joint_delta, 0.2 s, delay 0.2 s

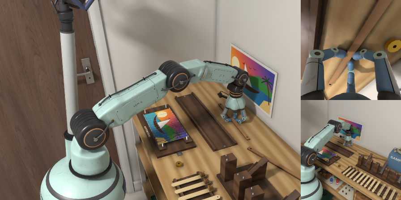R joints -12 59 46 -2 65 17, 640 140 779, 0 1 -100, 100 -8 0, 16, tips 0 -21 132, 10 7 132, -13 8 131. Torso joints 201. Base. Camera -3 -901 1691, 19 82 -54, 95 -28 -10

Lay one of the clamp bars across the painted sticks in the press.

R496448526499526503485t500503498i498495498m501499499 B500500500
